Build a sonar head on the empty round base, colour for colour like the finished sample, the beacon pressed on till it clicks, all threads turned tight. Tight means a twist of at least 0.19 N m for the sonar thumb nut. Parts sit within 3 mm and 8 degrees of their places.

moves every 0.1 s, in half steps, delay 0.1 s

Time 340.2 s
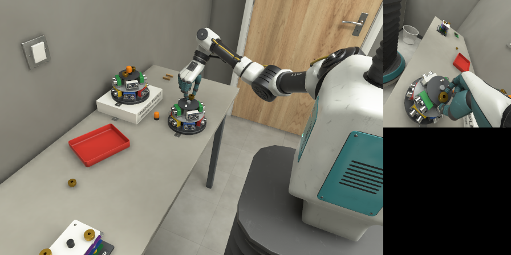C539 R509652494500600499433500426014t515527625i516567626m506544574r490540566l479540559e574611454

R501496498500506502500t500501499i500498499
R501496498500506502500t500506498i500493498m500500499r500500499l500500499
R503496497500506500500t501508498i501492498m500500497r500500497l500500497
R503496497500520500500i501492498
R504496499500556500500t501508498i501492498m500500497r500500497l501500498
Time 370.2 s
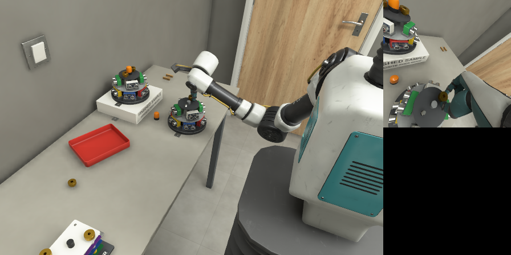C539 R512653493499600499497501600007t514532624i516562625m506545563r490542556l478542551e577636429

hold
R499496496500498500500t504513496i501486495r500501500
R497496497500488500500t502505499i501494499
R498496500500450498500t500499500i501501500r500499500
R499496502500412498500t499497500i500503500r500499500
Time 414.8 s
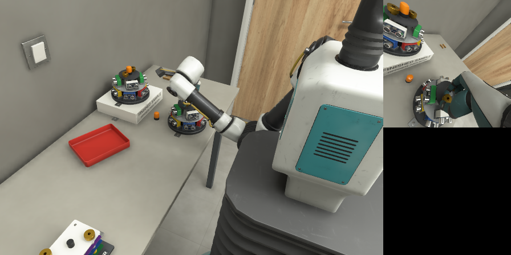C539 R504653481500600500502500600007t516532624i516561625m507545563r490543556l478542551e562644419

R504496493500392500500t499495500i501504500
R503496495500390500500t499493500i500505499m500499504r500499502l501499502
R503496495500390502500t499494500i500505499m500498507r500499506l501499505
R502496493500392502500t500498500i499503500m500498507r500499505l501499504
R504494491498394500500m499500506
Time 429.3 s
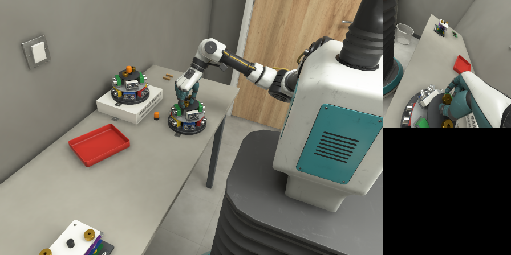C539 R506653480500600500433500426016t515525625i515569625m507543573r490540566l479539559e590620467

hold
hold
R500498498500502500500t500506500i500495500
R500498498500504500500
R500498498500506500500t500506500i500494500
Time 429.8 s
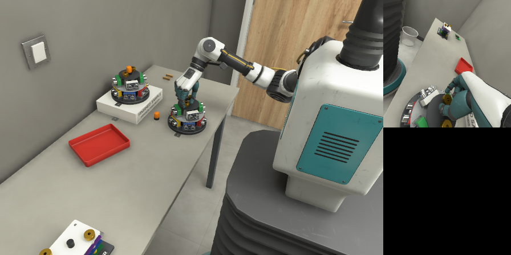C539 R506653480500600500433500426014t515526625i515568626m507543574r490540566l479539560e591620467

R500496498500508500500t499505500i500494500
Rt500504499i500496499
R500496498502512500500t500509497i501493497m500500498r500500497l500500498
R500498498502542500500t501509497i501493497m500500497
R497498497502576500500t501510497i501492498m500500497r500500497l501500497
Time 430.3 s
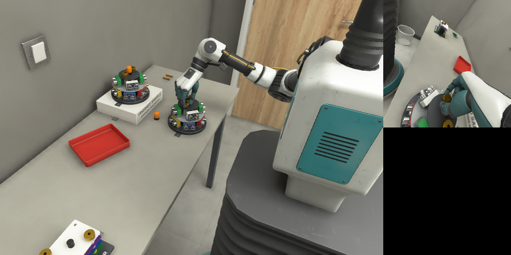C539 R506653480500600500428500431007t515531625i515562625m507543574r490540565l479539559e593619467

R497496497500592502500i501491497m500500497r500500497
R495496495500596502500t501510497i502490497m500500497l501501498
R493496498500598500500i502489497m500500497r500500497l500500498
R493496498500602500500t501510497i502488497m500500497l500500498
R494496499502602500500t502513496i502486496m500500497r500500497l500500498
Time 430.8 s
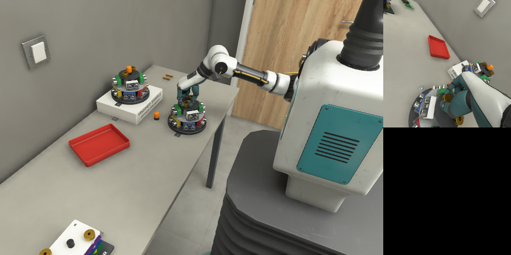C539 R505653479500600500400500501006t515532624i516563625m507543568r490540560l479540555e605622462

R494496501502602500500t502515495i502485495m500500497l500501498
R495496503502604500500m500500497r499501498l500501498
R497496503501606498500t502517494i502484494m500501498l500501498
R497496503500606498500
R499498504500608498500m500501499r500501499l500501499
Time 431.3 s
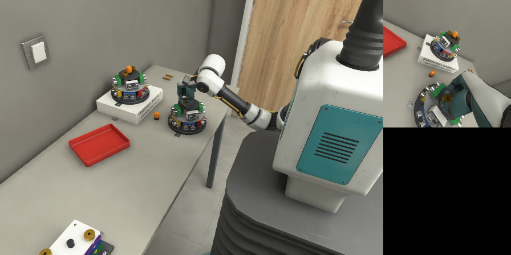C539 R504653480499600500440500580006t516532624i517562625m507544564r490541557l479541552e582644431

R499496504501606498500
R500496502501572498500
R502496500501530498500t501517495r500502499
hold
hold
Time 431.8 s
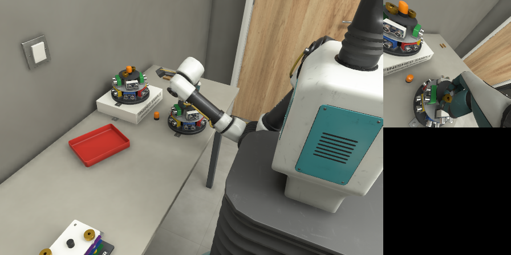C539 R504653481499600500505500600006t515532624i517561625m507545563r490542556l478542551e562644419

R501496498
Rt501510497i500491497
R501496498500496500500t500501500i500499500
R501496498500474500500t500498500i500502500
R503496495500432500500t500496500i501504500
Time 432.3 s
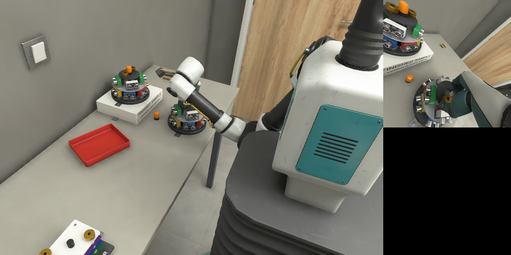C539 R504653481500600500499500600008t516530625i516563625m507545563r490543556l478542551e563644419

R504496493500402500500t500494500i500506500m500499502r500499502l500499501
R504496493500390500500t499494500m500499506r500498504l501498503
R502496493500390502500t499497500i499503500r500496505l501498505
R502496491500392502500m499500506r500499506l500500504
R504496491500394502500i499500500m499500506r500500504l500500502
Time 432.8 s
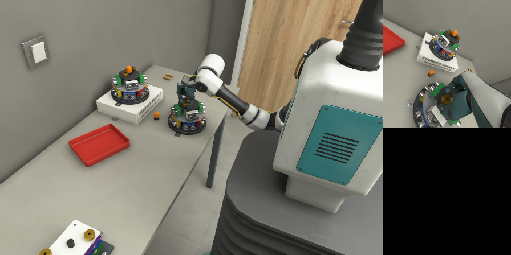C539 R504653480501600500427500568017t515524625i516569625m507543569r490540560l479540555e584643433

R504496493498394500500r500501503l500500502
R504496493498396500500r500500502
R503496495498400500500r500500502l500500502
R501496498498402500500
R502496501496404501500r500500501
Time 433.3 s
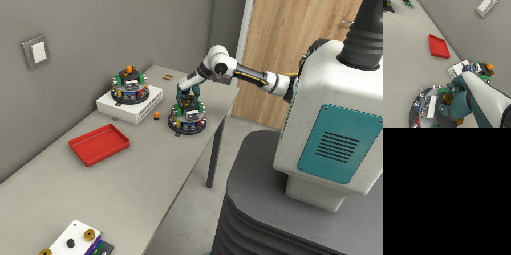C539 R506653479501600501402501483017t515524625i515569625m506543574r490541565l478540558e605621463

R502496501496404501500l501500501
R502494500499412502500
R500494498499446502500
Rl500499501
hold
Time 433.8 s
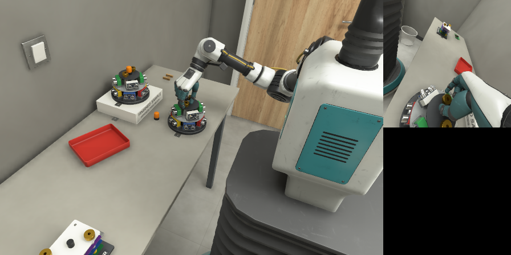C539 R506653480500600500433500426017t515525625i515569625m506543574r490541566l479539559e591619467

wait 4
R500498498
R500498498
hold
hold
R500498498500502500500t500506500i500495500
R500498498500504500500
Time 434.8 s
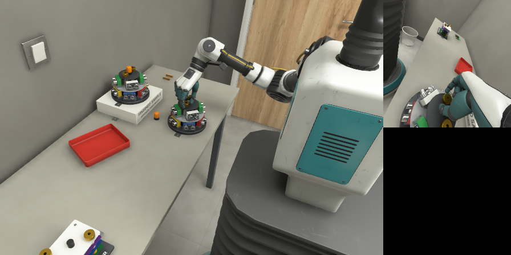C539 R506653480500600500433500426017t515525625i515569625m506543574r490541566l479539560e591620467

R500496498502506500500t500506500i500495500
R500496498502506500500t500505500i500495500
R499496496500506500500t500500499i500495500
R499498496500512500500t500505498i500495498l500500499
R499498496500542500500t501510497i501492497m500500497r500500497l501500497
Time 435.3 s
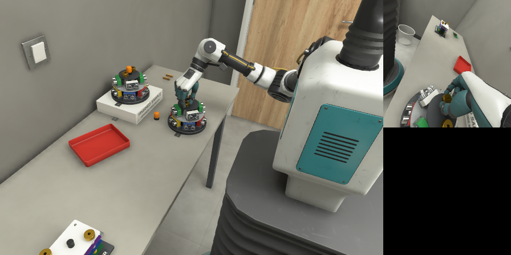C539 R506653480500600500429500430009t515529625i515563626m506543574r490541566l479539560e592619467

R499498496500576500500t501512497i501492497
R497496497500594500500m500500497r500500497l501501497
R495496497500596500500t501511497i501491497m500500497r500500497l501500497
R493496498500598500500i501489497m500500497l500500498
R493496498502600501500i502489497m500500497r500500497l500500498
